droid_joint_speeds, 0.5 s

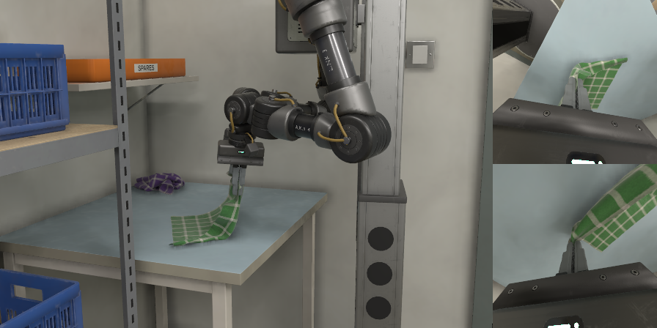R joints -10 12 -39 123 9 -96 46, 301 -110 915, 17 10 -98, 23 96 14, 2. L joints -25 9 -26 130 -2 -94 -44, 234 137 916, 12 -13 -98, 96 28 8, 2. Torso joints 945. Base. Camera -79 1489 1236, 21 -96 -18, -98 -21 -1

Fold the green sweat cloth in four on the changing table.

[-0.05, 0.03, -0.01, 0.00, 0.01, 0.03, 0.02, 0.98, -0.03, 0.01, -0.03, -0.03, -0.01, 0.02, 0.05, 0.97, 0.000, 0.000, 0.000, 0.000]
